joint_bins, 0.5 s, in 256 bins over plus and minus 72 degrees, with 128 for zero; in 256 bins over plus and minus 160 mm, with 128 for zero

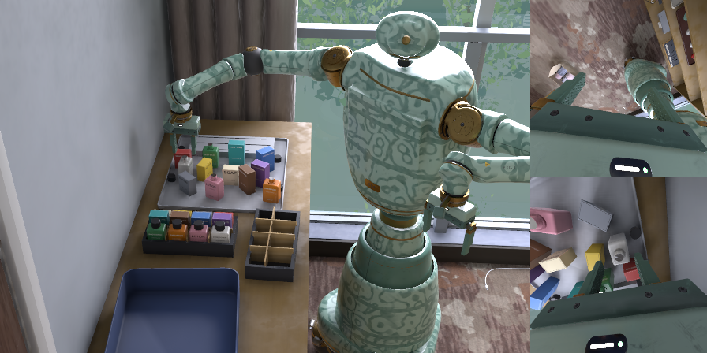R joints 64 72 -61 77 114 -103 -5, 461 -547 119, 0 0 -100, 64 -77 0, 54. L joints 36 99 -28 143 127 -102 80, 284 358 217, 0 0 -100, 0 -100 0, 110. Torso joints 327. Base. Camera 1517 1092 1352, -53 -62 -57, -76 65 0

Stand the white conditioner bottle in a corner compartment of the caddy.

120 124 127 122 121 140 121 126 128 128 128 128 128 128 128 255 128 128 128 128
